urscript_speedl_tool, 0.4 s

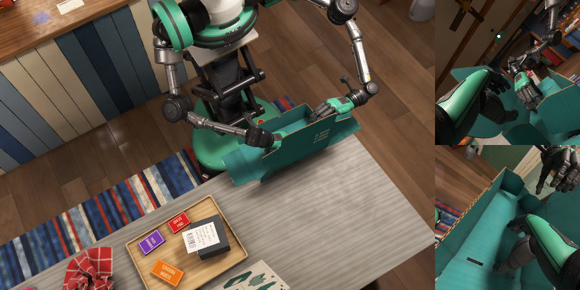R 103 1519 728, 3 100 -5, 93 -1 37, 89, tips 15 -5 124, 21 99 125, 4 99 125, -12 99 122, -28 99 105. L 242 1413 779, -63 61 -49, 61 77 17, 50, tips 14 -13 124, 21 -77 125, 4 -77 125, -12 -79 122, -27 -81 110. Base. Camera 2395, -8 89 44, 100 9 0

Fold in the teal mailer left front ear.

speedl(in_tool([0.000, 0.000, 0.000, 0.00, 0.00, 0.00]), a=5) # right
rq_move(58) # right
set_thumb([0.000, 0.000, 0.000]) # right
set_index([0.000, 0.000, 0.000]) # right
set_middle([0.001, 0.001, 0.003]) # right
set_ring([0.000, 0.000, 0.000]) # right
set_little([0.000, 0.000, 0.000]) # right
speedl(in_tool([0.119, -0.007, -0.049, -0.02, 0.10, -0.23]), a=5) # left
rq_move(131) # left
set_thumb([0.000, 0.000, 0.000]) # left
set_index([0.000, 0.000, 0.000]) # left
set_middle([0.000, 0.000, 0.000]) # left
set_ring([0.000, 0.000, 0.000]) # left
set_little([0.000, 0.000, 0.000]) # left
set_base([0.000, 0.000, 0.000])
